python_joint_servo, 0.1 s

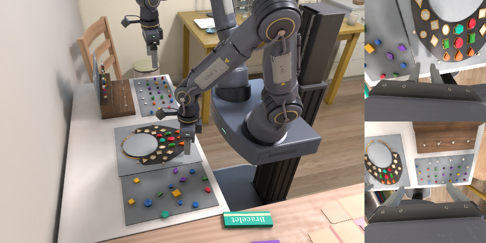R joints -12 12 6 99 -21 77 24, 408 -179 1034, 0 0 -100, 0 -100 0, 110. L joints -11 24 0 124 -32 40 19, 357 160 850, 0 0 -100, -31 -95 0, 26. Torso joints 463. Camera 555 830 1497, -21 -77 -61, -97 26 0
right.servo_j([-0.212, 0.210, 0.097, 1.720, -0.362, 1.339, 0.415])
right.gripper.move(0.110)
left.servo_j([-0.196, 0.422, 0.000, 2.171, -0.552, 0.695, 0.336])
left.gripper.move(0.026)
torso.move(0.463)

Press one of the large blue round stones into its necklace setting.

left.servo_j([-0.038, 0.361, -0.026, 2.178, -0.555, 0.685, 0.114])
